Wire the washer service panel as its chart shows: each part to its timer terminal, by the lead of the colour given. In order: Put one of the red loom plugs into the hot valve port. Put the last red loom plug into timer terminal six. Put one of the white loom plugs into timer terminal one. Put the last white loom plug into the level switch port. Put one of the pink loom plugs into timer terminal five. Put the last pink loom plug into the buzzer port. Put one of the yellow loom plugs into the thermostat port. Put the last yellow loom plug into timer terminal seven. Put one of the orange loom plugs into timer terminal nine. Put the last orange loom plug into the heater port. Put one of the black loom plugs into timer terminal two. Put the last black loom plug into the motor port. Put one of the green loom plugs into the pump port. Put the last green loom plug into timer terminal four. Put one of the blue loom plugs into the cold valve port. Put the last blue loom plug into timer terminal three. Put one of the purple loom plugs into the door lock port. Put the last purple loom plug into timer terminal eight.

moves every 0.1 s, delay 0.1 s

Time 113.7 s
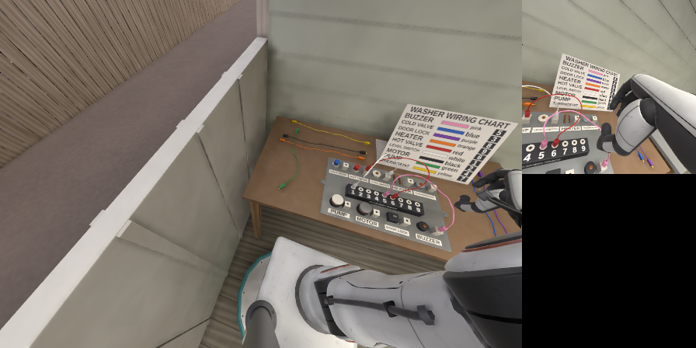C557 R663623313514591539571463560021t524537655i524596657m509562605r486557594l469556584e545529244 E522556

R473499558491489489500
R474499557491490489500
R473499558491490489500
R472500558491490489500
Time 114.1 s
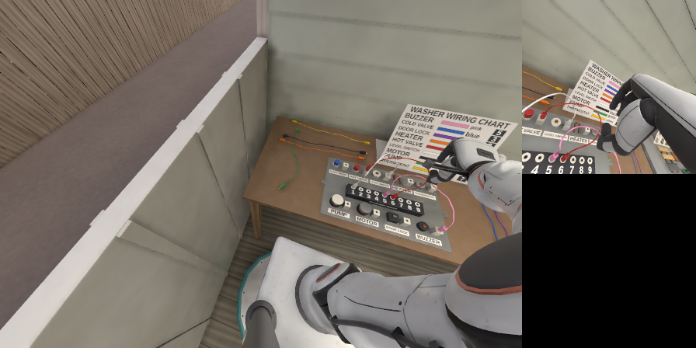C557 R652623337524593528554463576021t524537655i524596657m509562605r486557594l469556584e545529242 E522556

R473499557491490488500
R473499556491491488500
R474498558491492488500
R477498558491494488500
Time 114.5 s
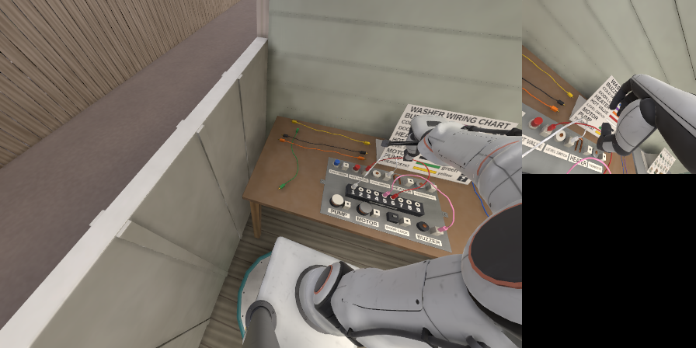C557 R639625365540590516534469589021t524537655i524596657m509562605r486557594l469556584e551529247 E522556

R489501558491497489500
R501507558491499489500
R511522550490502490500
R517535541489504490500
